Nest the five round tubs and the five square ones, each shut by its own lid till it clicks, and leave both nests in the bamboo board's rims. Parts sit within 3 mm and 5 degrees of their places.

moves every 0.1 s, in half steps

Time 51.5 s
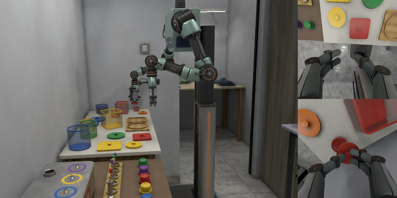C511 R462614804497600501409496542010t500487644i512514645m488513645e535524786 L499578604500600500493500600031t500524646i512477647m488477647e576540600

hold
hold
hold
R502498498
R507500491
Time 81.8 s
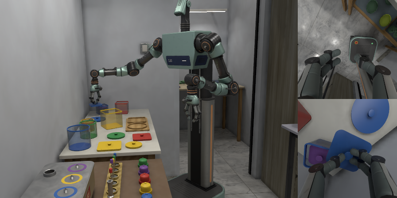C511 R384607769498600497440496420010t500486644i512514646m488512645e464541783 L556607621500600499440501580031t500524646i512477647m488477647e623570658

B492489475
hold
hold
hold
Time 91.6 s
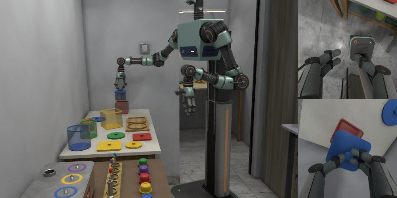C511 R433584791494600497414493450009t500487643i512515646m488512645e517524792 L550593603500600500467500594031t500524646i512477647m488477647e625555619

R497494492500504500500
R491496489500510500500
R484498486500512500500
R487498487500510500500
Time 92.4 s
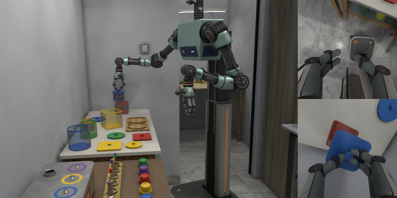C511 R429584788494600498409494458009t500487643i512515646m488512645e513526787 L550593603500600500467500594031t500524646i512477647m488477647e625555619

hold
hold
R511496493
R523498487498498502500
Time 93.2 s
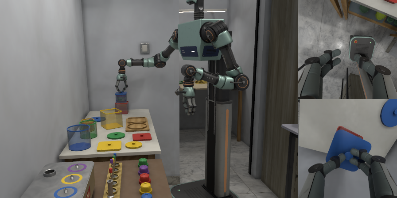C511 R435589785493600497410492457009t500487643i512515646m488512645e519527791 L550593603500600500467500595031t500524646i512477647m488477647e625555619

R506552495
R502554498
R502552500
R504546500
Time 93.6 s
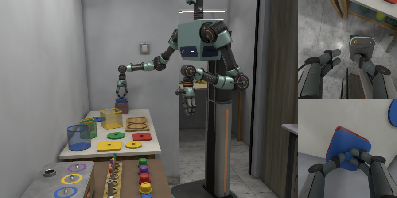C511 R435600785493600496410492457009t500487643i512515646m488512645e519532786 L550593603500600500467500594031t500524646i512477647m488477647e625555619

R504536498
R504528498
R502524498
R502522500
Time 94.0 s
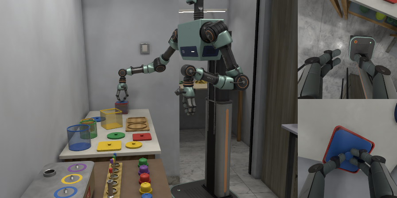C511 R435609785493600496410492457009t500487643i512515646m488512645e518535782 L550593603500600500467500595031t500524646i512477647m488477647e625555619

R502520500
R504516500
R504508498
hold
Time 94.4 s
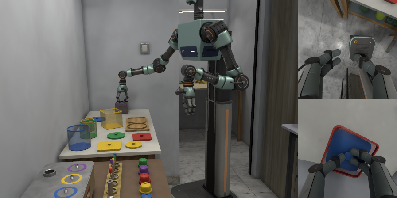C511 R436612785493600496410492457009t500487643i512515646m488512645e517536780 L550593603500600500467500595031t500524646i512477647m488477647e625555619

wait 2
Rt500513494i500487495m500490496
R502496500t500501500i500499500m500499500
Rt500499500i500501500m500501500
R502494500t500498500i500502500m500502500
R502492500t500497499i500503499m500503499
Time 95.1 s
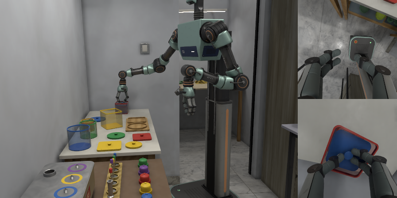C511 R436612785493600496410492457015t500484644i512517646m488515646e517536781 L550593603500600500467500594031t500524646i512477647m488477647e625555619

R502488500t500494500i500505500m500507500
R504478498t500493501i500505500m500508500
R505466493502500500500m500506501
R512456483502500496500t500496502
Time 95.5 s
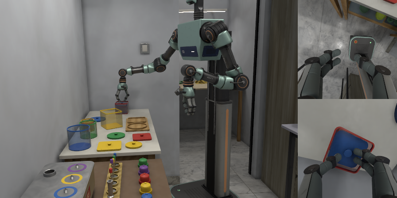C511 R436606784494600497410493457028t500477644i512522646m488522646e518535783 L550593603500600500467500594031t500524646i512477647m488477647e625555619

R520454468503500494500t500498501i500501500m500502501
R529460452503500494500
R534470446503500494500
R529478452503500494500
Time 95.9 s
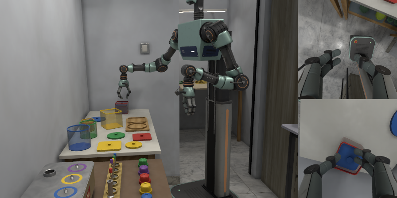C511 R442599774498600500410498457030t500476645i512523646m488523647e522535785 L550593603500600500467500595031t500524646i512477647m488477647e625555619

R520486468
R512492483500500498500
hold
hold
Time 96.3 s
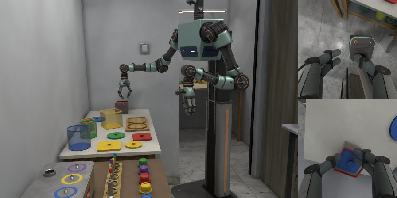C511 R444598771500600500410500457030t500476645i512523646m488523647e523536784 L550593603500600500467500594031t500524646i512477647m488477647e625555619

hold
R502498500
B501503506
B502508516
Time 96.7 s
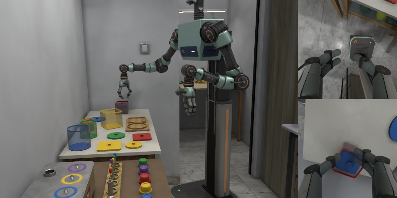C511 R443598769500600500410500456030t500476645i512523646m488523647e522536783 L551593602500600500466500594031t500524646i512477647m488477647e625555618

B504513528
B505518538
B506523549
B507527556
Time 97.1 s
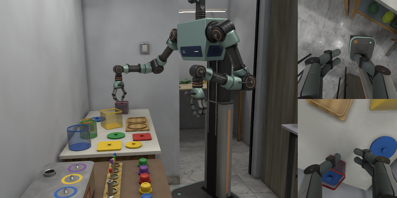C511 R435598745500600500416500446030t500476645i512523646m488523647e512536767 L561593591500600500456500590031t500524646i512477647m488477647e634555614

B508530563
B508534569
B508536575
B508536576
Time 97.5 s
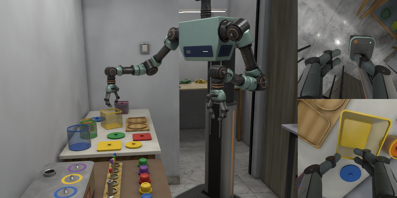C511 R428598696500600500428500430030t500476645i512523646m488523647e499536734 L583593572500600500439500579031t500524646i512477647m488477647e649555610

B508536577
B508536575
B508535573
B508533568
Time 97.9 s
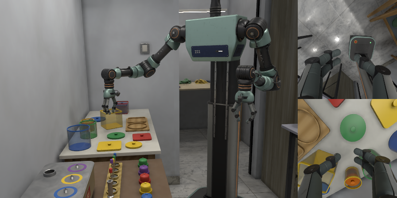C511 R433598642500600500446500416030t500476645i512523646m488523647e492536696 L612593557500600500422500563031t500524646i512477647m488477647e667555610

B507530563
B506526555
B506521545
B505516535
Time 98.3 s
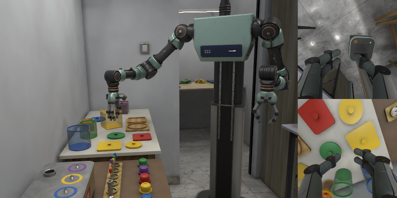C511 R446598600500600500463500407030t500476645i512523646m488523647e493536666 L638593550500600500412500547031t500524646i512477647m488477647e681555612

B503511525
B501506514
hold
hold
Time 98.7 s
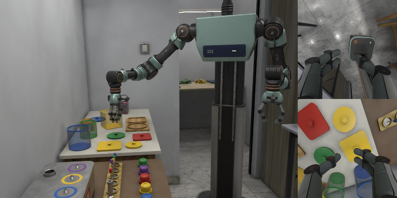C511 R449598593500600500467500406030t500476645i512523646m488523647e495536658 L642593549500600500410500544031t500524646i512477647m488477647e684555614

hold
hold
hold
hold
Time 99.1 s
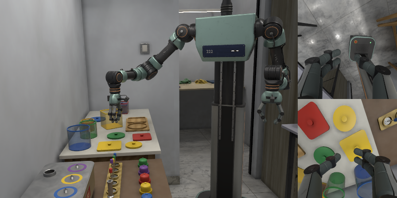C511 R448598593500600500466500406030t500476645i512523646m488523647e495536658 L642593549500600500410500544031t500524646i512477647m488477647e684555614

hold
hold
hold
R516510498
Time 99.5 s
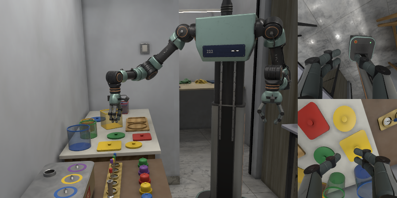C511 R448598593500600500466500406030t500476645i512523646m488523647e495536658 L642593549500600500410500544031t500524646i512477647m488477647e684555614

R533524492
R551540488
R565550485
R571556484
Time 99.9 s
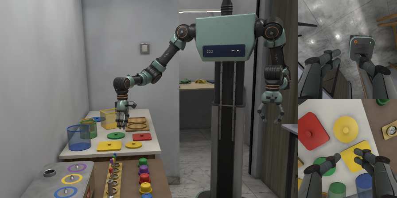C511 R460608590500600500467500406030t500476645i512523646m488523647e501543658 L642593549500600500410500544031t500524646i512477647m488477647e684555613

R571558484
R557564488
R543570491
R522558498
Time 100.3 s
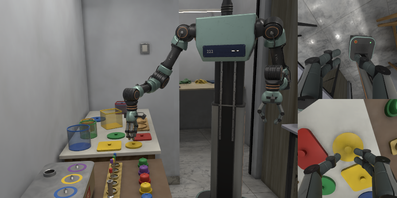C511 R471623588500600500466500406030t500476645i512523646m488523647e513551654 L642593549500600500410500544031t500524646i512477647m488477647e684555613

R508544501
R502530500
R502520500
R500508502
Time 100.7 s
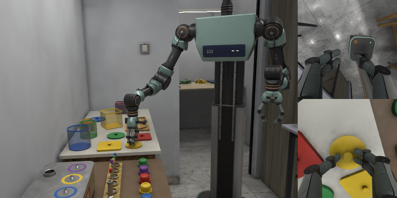C511 R471629587500600500466500406030t500476645i512523646m488523646e515552651 L642593549500600500410500544031t500524646i512477647m488477647e684555613

hold
Rt500499500
hold
Rt500499501
R500496504
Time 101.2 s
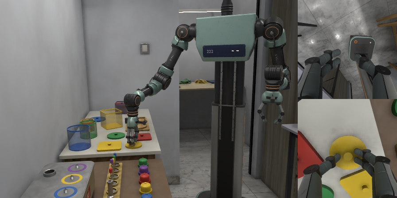C511 R471629587500600500467500406030t500476645i512523646m488523646e515552651 L642593549500600500410500544031t500524646i512477647m488477647e684555613

R500492504m500502501
Rm500501500
R498496504
R498502504
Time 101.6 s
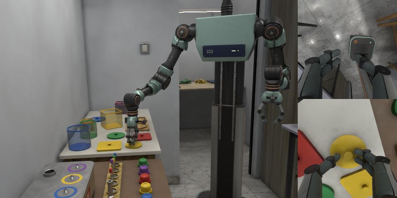C511 R471629588500600500466500406032t500475646i512523646m488524647e515552652 L642593549500600500410500544031t500524646i512477647m488477647e684555613

R500506502
R502504500
Rt500501499
hold
Rm500499500
